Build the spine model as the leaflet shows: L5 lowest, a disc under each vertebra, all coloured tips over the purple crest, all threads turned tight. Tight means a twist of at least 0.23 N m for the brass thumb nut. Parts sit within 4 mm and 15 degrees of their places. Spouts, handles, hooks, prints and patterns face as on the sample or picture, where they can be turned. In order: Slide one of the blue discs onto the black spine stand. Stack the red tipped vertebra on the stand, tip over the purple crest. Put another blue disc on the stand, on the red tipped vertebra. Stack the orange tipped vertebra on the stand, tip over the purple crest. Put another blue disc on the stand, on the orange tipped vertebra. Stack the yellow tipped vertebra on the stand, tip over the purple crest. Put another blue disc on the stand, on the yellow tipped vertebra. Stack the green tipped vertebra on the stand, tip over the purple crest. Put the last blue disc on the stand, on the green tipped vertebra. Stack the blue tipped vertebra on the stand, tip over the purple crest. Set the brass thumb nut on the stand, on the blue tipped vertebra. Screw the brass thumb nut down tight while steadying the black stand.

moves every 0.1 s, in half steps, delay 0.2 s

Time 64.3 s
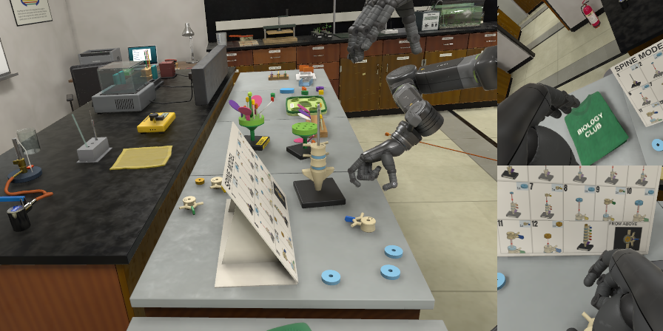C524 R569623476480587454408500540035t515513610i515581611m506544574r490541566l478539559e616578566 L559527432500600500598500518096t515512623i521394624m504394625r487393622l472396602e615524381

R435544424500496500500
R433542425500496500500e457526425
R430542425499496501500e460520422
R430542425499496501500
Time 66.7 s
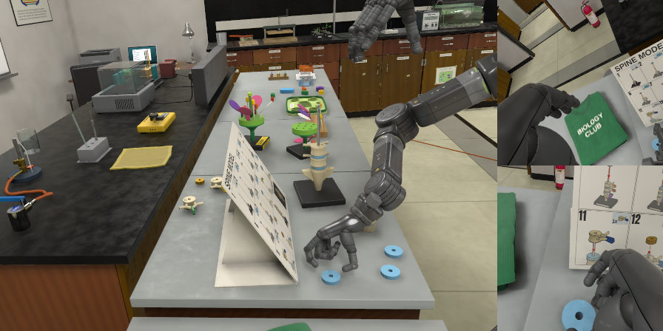C524 R538651439483587453406500533035t515513610i515581611m506544574r490541566l478539559e600594524 L559527432500600500598500518096t515512623i521394624m504394625r487393622l472396602e615525381

R503528500
R503518500
hold
R501498499
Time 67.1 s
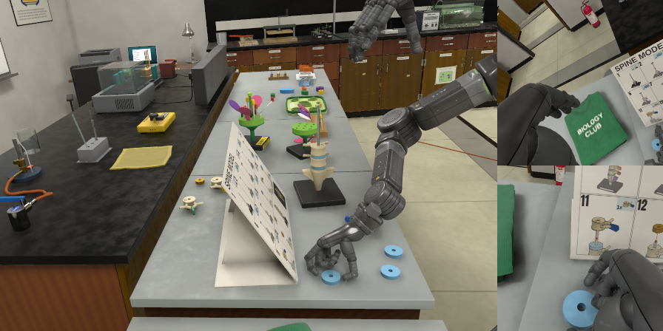C524 R538657439483587453406500533035t515513610i515581611m506544574r490541566l478539559e602597523 L559527432500600500598500518096t515512623i521394624m504394625r487393622l472396602e615525381

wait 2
R501502499t501505496i501495496
R501504499
hold
Rt500505499i500496499
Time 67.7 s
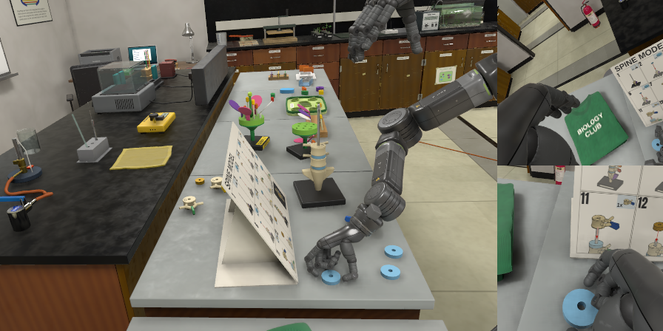C524 R538658438483587453406500533029t516517607i516577608m506544574r490541566l478539559e602597522 L559527432500600500598500518096t515512623i521394624m504394625r487393622l472396602e615525381

Rt500505500i500495500
hold
Rt500499500i500499500
Rt500502499i500497499m500500499r500500499l500500499
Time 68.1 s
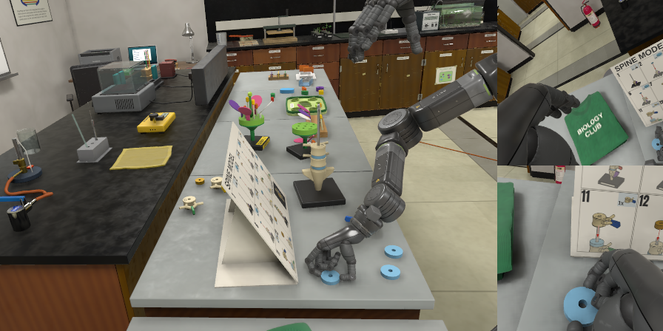C524 R538658438483587453406500533024t516520607i516573608m506544574r490541566l478539559e602598522 L559527432500600500598500518096t515512623i521394624m504394625r487393622l472396602e615525381

Rt500506499i501494498m500500497r500500497l501500497
R503496500t501507499
R503482500t501507498i501493498m500500497r500500497l501501497
R501462501t501508498i501492498m500500497r500500497
R501434510m500500497l500500498e486466524
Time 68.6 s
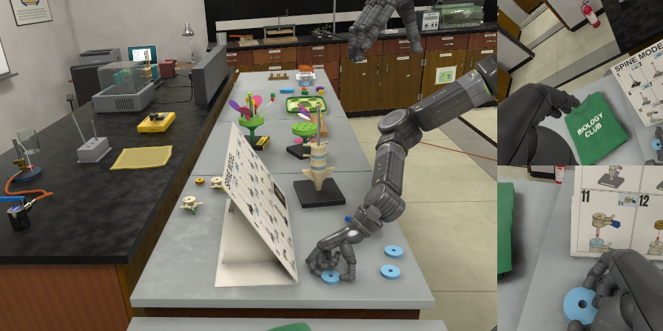C524 R538658438483587453406500533023t516521607i517573607m507544571r490540563l479539556e602597523 L559527432500600500598500518096t515512623i521394624m504394625r487393622l472396602e615525381

R503412524m500500497r500500497l500500498e484454539
R506400544500498500500e488450558
R505402561m500500497r500501497l500501498e498450571
R506402571e503448574
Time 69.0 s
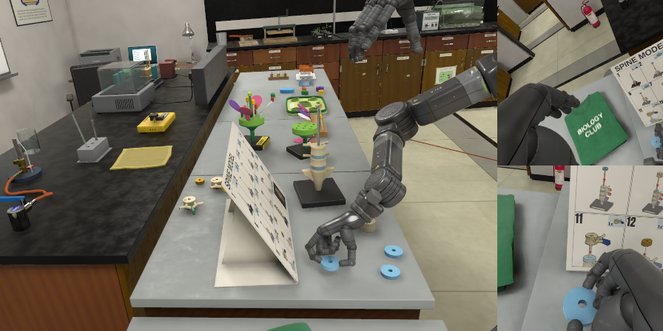C524 R538644442483587453406500533022t517521607i517573608m507544567r490540559l479540554e599589530 L559527432500600500598500518096t515512623i521394624m504394625r487393622l472396602e615524381

R507402572500498500500m500500497l500501498e509444574
R507404572501496499500m500501498r500501499
R505402572
R506404571500498500500
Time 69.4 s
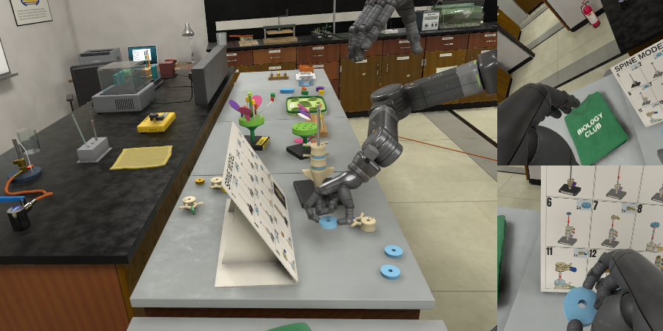C524 R539624456484587453405500532023t517521607i517573608m507544564r490541557l478541552e601579546 L559527433500600500598500518096t515512623i521394624m504394625r487393622l472396602e615525381

R507404572500496500500r499501499
R507406572e532446561
R506406577e536446559
R507412581500498500500e543452558
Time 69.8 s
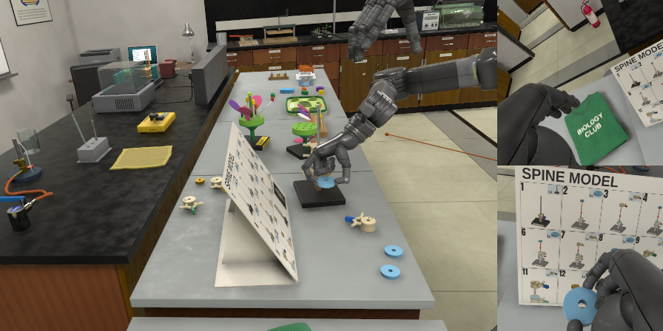C524 R540605471485587452405500530023t517521607i517573608m507545563r490542556l478541551e607568559 L559527433500600500598500518096t515512623i521394624m504394625r487393622l472396602e615525381

R508420588
R508428594500496500500
R509438598
R509448606
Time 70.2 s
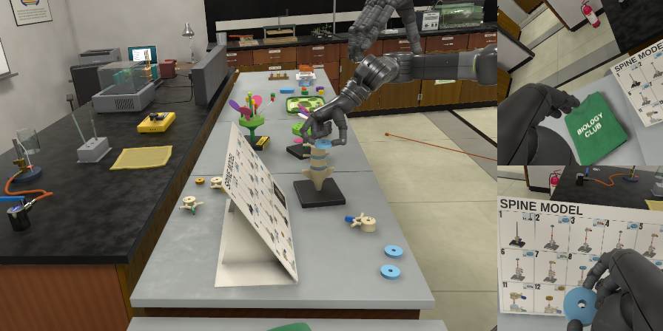C524 R541587491486587452404500529023t517521607i517573608m507545563r490543556l478541551e617560571 L559527433500600500598500518096t515512623i521394624m504394625r487393622l472396602e615525381

R509458609500498500500
R509470612
R509480615500498500500
R510490616500498500500
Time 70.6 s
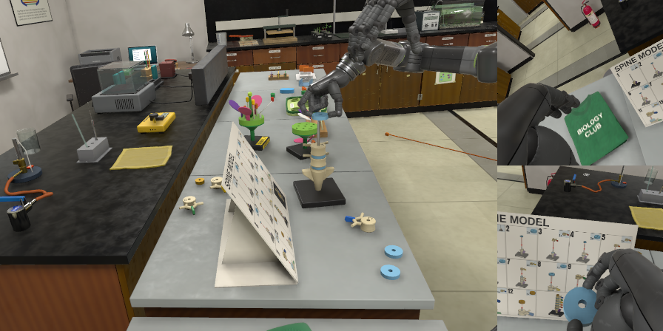C524 R542579511486587452404500527023t517521607i517573608m507545563r490543556l478541551e631556581 L559527433500600500598500518096t515512623i521394624m504394625r487393622l472396602e615525380

R510496616500498500500
R510500611
R509502601501498499500
R507502578
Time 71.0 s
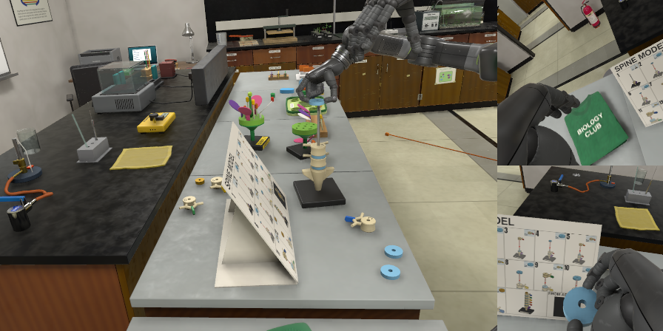C524 R544577535487586451403500526023t517521607i517573608m507545563r490543556l478541551e644553587 L559527433500600500598500518096t515512623i521394624m504394625r487393622l472396602e615525380

R504500551
R503498524501500501500
hold
hold
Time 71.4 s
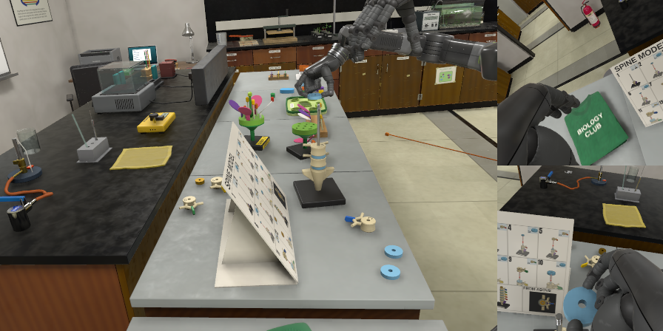C524 R544578550488587452403501525023t517521607i517573608m507545563r490543556l478541551e649552588 L559527433500600500598500518096t515512623i521394624m504394625r487393622l472396602e615525380

hold
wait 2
R503496494
hold
hold
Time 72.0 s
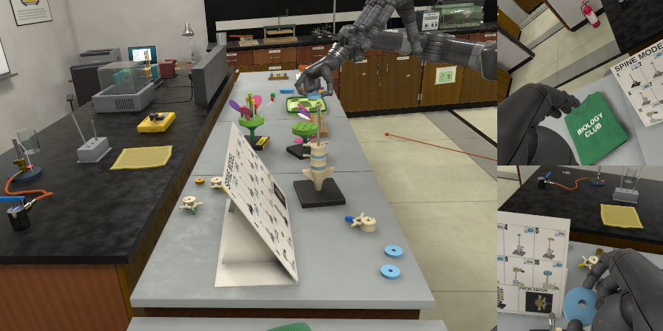C524 R545578550488587452403500525023t517521607i517573608m507545563r490543556l478541551e649552588 L559527433500600500598500518096t515512623i521394624m504394625r487393622l472396602e615525380

hold
R508498482
R511500465
R511502457
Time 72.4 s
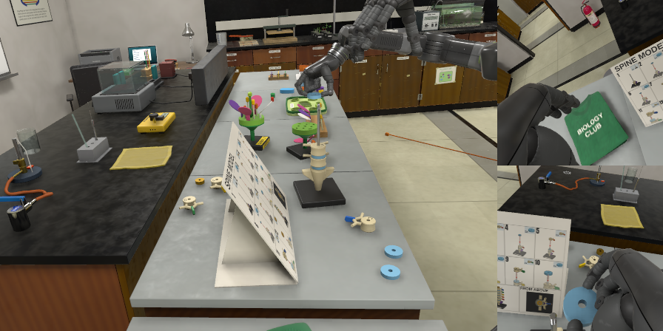C524 R545578549488587452403500525023t517521607i517573608m507545563r490543556l478541551e649552588 L559527433500600500598500518096t515512623i521394624m504394625r487393622l472396602e615525380

R511502459
R508504473
R505506490
R503512497
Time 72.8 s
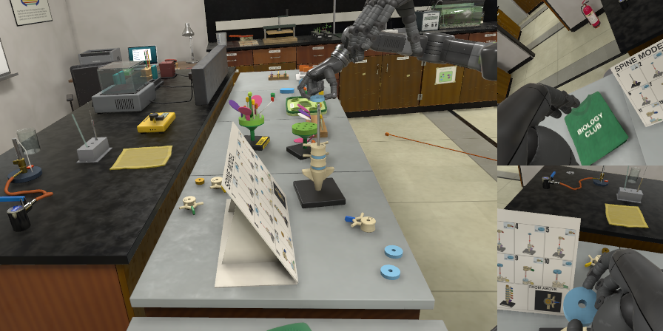C524 R546579542487587452403500525023t517521607i517573608m507545563r490543556l478541551e649552588 L559527432500600500598500518096t515512623i521394624m504394625r487393622l472396602e615525380

R503514500
R503516500
R503518497
R503520497
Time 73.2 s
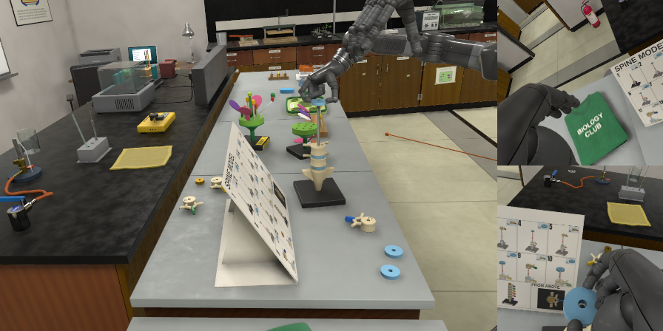C524 R546582542488587452403500525023t517521607i517573608m507545563r490543556l478541551e649552588 L559527433500600500598500518096t515512623i521394624m504394625r487393622l472396602e615525380

R503518497
R501512499
R503508497
R503504497
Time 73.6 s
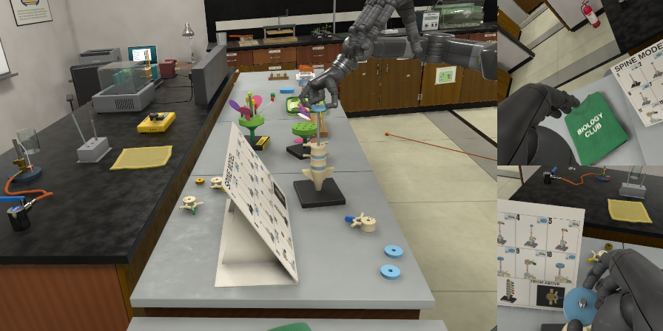C524 R546586542488587452403500525023t517521607i517573608m507545563r490543556l478541551e650553588 L559527433500600500598500518096t515512623i521394624m504394625r487393622l472396602e615525380

hold
hold
hold
R501516499
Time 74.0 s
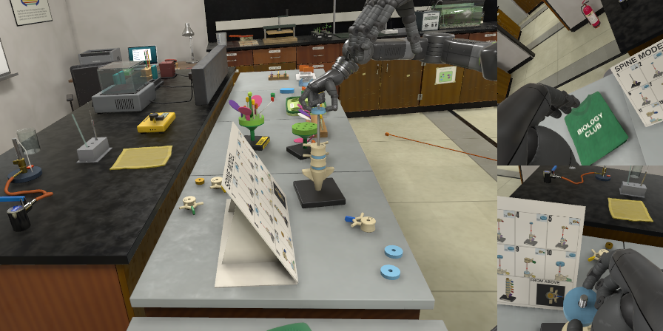C524 R546587542488587452403500525023t517521607i517573608m507545563r490543556l478541551e650553588 L559527433500600500598500518096t515512623i521394624m504394625r487393622l472396602e615525380

R501538499
R503562500
R504576499
R504586499
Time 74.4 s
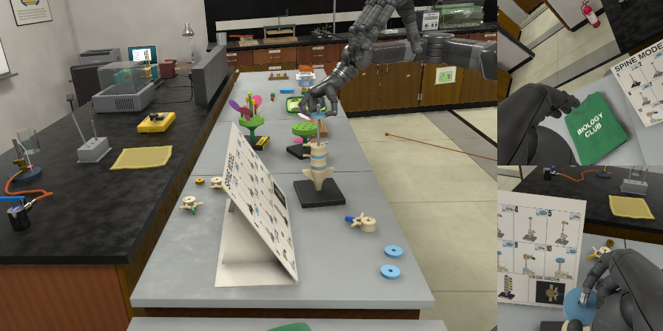C524 R546597542488587452403500525023t517521607i517573608m507545563r490543556l478541551e650553588 L559527433500600500598500518096t515512623i521394624m504394625r487393622l472396602e615525380

R503582497
R501566499
R501544499
R503520497
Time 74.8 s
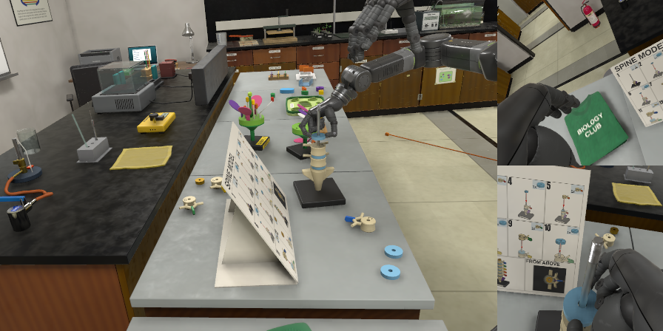C524 R546612542488587452403500525023t517521607i517573608m507545563r490543556l478541551e648555588 L559527433500600500598500518096t515512623i521394624m504394625r487393622l472396602e615525380

hold
hold
hold
hold
Rt500504499i501496499
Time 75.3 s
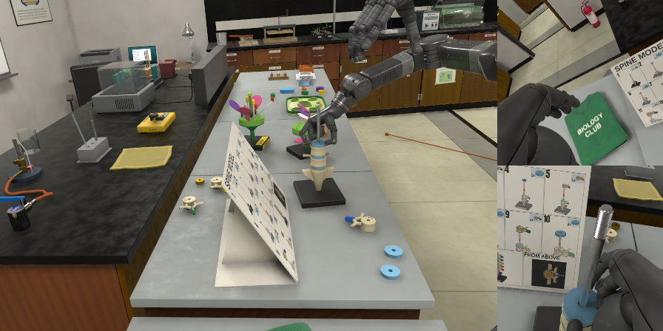C524 R547614542488587452403500525023t517521607i517573608m507545563r490543556l478541551e648555588 L559527432500600500598500518096t515512623i521394624m504394625r487393622l472396602e615525380

R501496499t500501500i500499500
R501494499t500499500i500501500
R503490500t500498500i500502500
R504484502t498497500i500502500
R507474510t499497500i500502500
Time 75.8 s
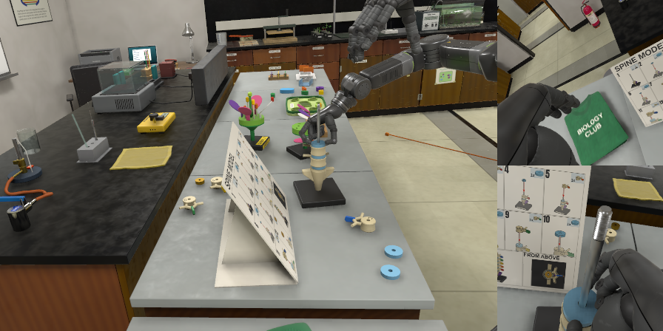C524 R546614542488587452403500525025t517519607i517574608m507545563r490543556l478541551e648555588 L559527433500600500598500518096t515512623i521394624m504394625r487393622l472396602e615525380

R512466533t500496501i499505501m500499504r500500503l500500502
R519466556i499504501m500500506r500499504l500499503
R526490574500504500500t500498501m500500506r501497505l501498506
R531520583500508500500m500500506r500498505
